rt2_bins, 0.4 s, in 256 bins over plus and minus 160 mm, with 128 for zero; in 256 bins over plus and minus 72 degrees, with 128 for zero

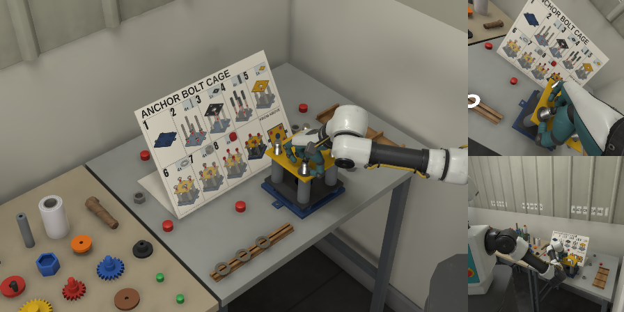R 444 -503 140, 3 1 -100, 85 -53 2, 30, tips 15 15 107, 16 78 108, 7 43 67, -10 42 62, -22 40 56. Base. Camera 261 690 1237, 22 -72 -66, -96 -27 -2

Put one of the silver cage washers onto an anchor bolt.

0 128 128 133 128 128 128 174 128 128 128 128 128 128 128 128 133 128 128 130 128 128 130 128 128 128
